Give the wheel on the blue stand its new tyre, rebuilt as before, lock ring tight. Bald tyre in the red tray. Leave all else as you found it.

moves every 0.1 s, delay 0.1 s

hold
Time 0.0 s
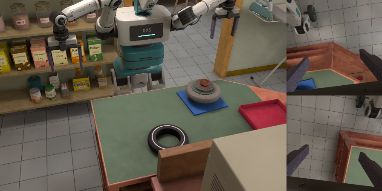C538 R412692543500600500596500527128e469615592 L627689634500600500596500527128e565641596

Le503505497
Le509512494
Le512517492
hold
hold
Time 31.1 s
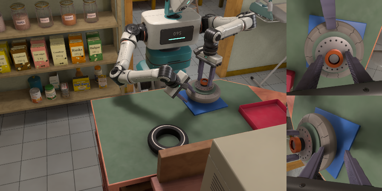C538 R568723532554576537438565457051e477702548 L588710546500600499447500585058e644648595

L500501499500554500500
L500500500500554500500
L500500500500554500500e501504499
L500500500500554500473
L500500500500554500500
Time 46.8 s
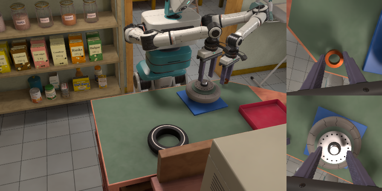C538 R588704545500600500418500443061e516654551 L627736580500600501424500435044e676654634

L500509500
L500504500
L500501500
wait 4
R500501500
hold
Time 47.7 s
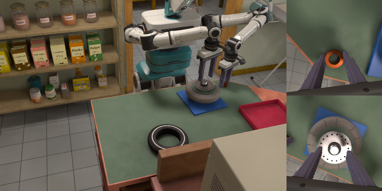C538 R588704546500600500418500443061e515654551 L627740580500600500424500436044e677655633

hold
hold
R500509500
R500517500
R499520500
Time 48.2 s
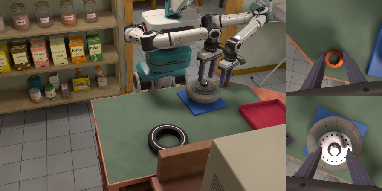C538 R588708546500600500418500443061e515656550 L627740580500600500424500436044e677655633

R500518500
R500510500
R500503500
hold
R500500500500500500460 L500500500500500500514
R500500500500500500460
R500500500500500500460
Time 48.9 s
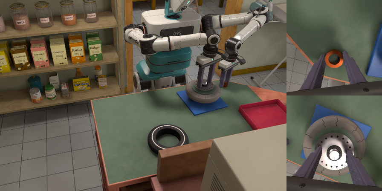C538 R588713546500600500418500443061e514659549 L627740580500600500424500436044e677655633

hold
R500500500500500500460
R500500500500500500490
R500498500500500500490 L500498500500500500515
R500489500500500500490 L500488500
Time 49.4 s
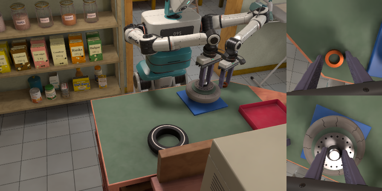C538 R588713546500600500418500443037e514659549 L627739580500600500424500436068e677655633

R500478500 L500475500
R498473499 L499462499e496484506
R494473495e496482505 L497454498
R482483485e484484501 L493452494
R470494475e472493495 L488455489
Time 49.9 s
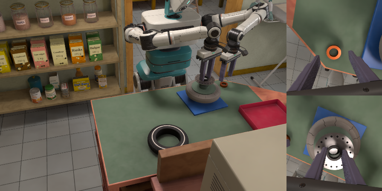C538 R586702544500600500418500443037e512651551 L626721579500600499424499435073e674647636

R462503469 L479462481
R458506467 L472469476
R457508466 L468479471
R458509466 L465489468
R460514467 L463497467500500500500
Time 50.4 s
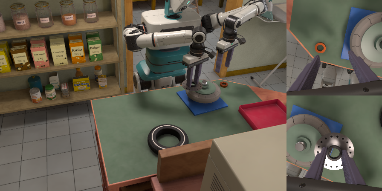C538 R567704528500600500418500443037e496654547 L614704568500600500424500436073e664638624

R462521469 L463501467
R469532475 L463502467e465495467
R477541481 L465503469
R486548488 L471503475
R493549495 L480502481
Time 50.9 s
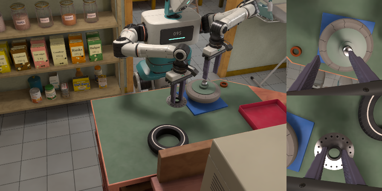C538 R547721513500600500418500443037e480665544 L592704549500600501424501436073e642635602

R498541499 L490501490
R500529500
R501518500
R500510500
R500504500
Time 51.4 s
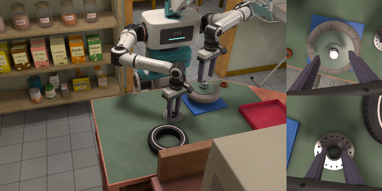C538 R546739512500600500418500443037e478672544 L588705546500600500424500436073e639635600

R500502500
hold
hold
R500502500500500500524
hold
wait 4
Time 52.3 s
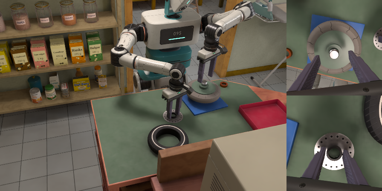C538 R546740512500600500418500443061e478672544 L588705546500600500424500436073e640635600

hold
hold
R500493500501500499500 L500504500
R501480501502500497500 L500512500
R503470502504500493500 L500518500
R506465505508500489500 L500520500
